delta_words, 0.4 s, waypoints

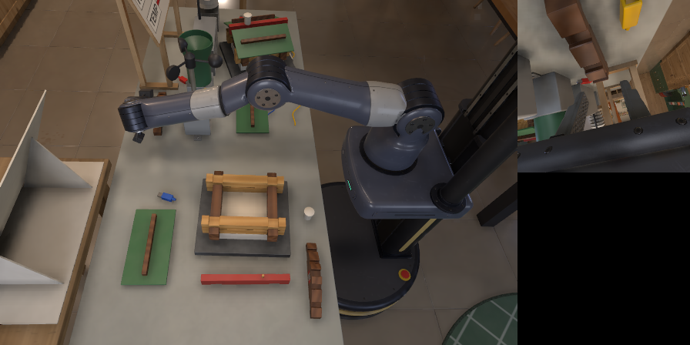R -280 761 782, -4 56 83, -100 0 -5, 47. Base. Camera 839, 4 82 57, 100 -5 0

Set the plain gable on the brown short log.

R right 2 down 1 away 6 tipaway 0 B500500500
